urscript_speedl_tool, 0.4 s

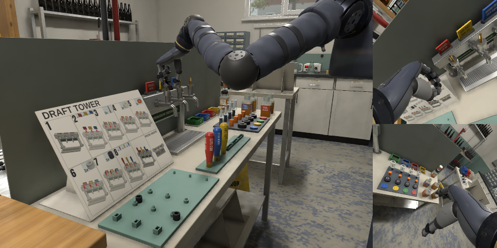R 632 7 1470, 0 100 0, -65 0 76, 96, tips 15 -12 123, 21 106 124, 4 106 125, -13 107 122, -28 104 102. L -58 127 1022, 0 100 -1, 90 -1 -44, 10, tips 15 -32 124, 24 -57 125, 6 -58 125, -10 -43 56, -22 -42 51. Base. Camera 1233, 0 26 97, 100 0 0

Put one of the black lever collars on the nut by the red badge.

speedl(in_tool([0.000, 0.000, 0.000, 0.00, 0.00, 0.00]), a=5) # right
rq_move(0) # right
set_thumb([0.000, 0.000, 0.000]) # right
set_index([0.000, 0.000, 0.000]) # right
set_middle([0.000, 0.000, 0.000]) # right
set_ring([0.000, 0.000, 0.000]) # right
set_little([0.000, 0.000, 0.000]) # right
speedl(in_tool([0.154, -0.117, -0.056, 0.00, 0.00, 0.00]), a=5) # left
rq_move(255) # left
set_thumb([0.000, 0.000, 0.000]) # left
set_index([0.000, 0.000, 0.000]) # left
set_middle([0.000, 0.000, 0.000]) # left
set_ring([0.000, 0.000, 0.000]) # left
set_little([0.000, 0.000, 0.000]) # left
set_base([0.000, 0.000, 0.000])
